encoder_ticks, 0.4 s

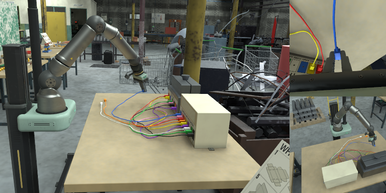R joints -17 35 19 98 -24 27 19, 570 326 102, 33 21 -92, -52 86 1, 14. Torso joints 535. Base. Camera 408 -1395 533, 9 96 -27, 100 -9 3
1851,2448,2266,3166,1779,2352,2265,14,535,0,0,2048

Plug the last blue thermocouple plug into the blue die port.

1809,2515,2143,3029,1778,2428,2467,0,536,0,0,2048
